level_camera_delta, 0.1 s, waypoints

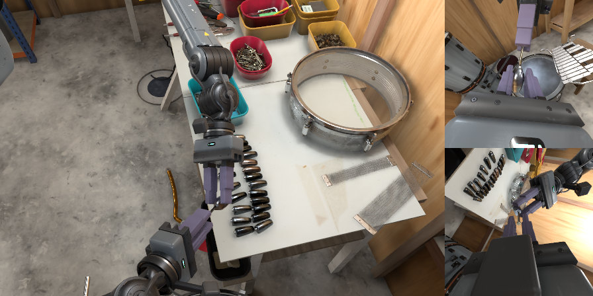R -39 626 261, 45 41 80, -11 -86 50, 17. L -10 648 319, 0 40 -92, -84 50 22, 26. Base. Camera 939, 0 83 56, 100 0 0

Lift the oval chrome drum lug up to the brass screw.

R501500500465468437500 L500500501501500501474 B500501500
